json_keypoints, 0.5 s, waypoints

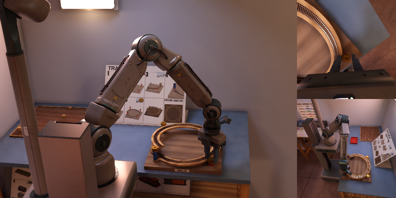R 325 -406 56, 0 0 -100, -60 -80 0, 32. Base. Camera -1141 -486 1039, 88 20 -44, 20 -98 -5
{"arm": {"points": [325.4, -406.1, 176.2, 340.9, -385.4, 56.1, 309.5, -427.3, 56.3]}, "base": [0.0, 0.0, 0.000]}

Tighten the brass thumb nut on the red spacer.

{"arm": {"points": [324.8, -406.9, 175.8, 314.4, -382.1, 56.0, 335.1, -430.3, 55.7]}, "base": [0.0, -0.1, 0.000]}
